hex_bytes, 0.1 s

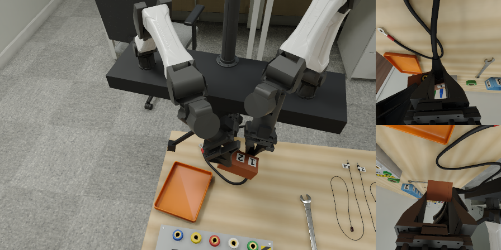R 82 631 411, 70 69 -15, 19 2 98, 50. L 151 665 448, -23 87 -44, 96 14 -22, 21. Camera 754, -3 77 64, 100 4 0

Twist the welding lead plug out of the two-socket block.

7F78058027F27AD8067A37FE80A7DF8998157A8DA4
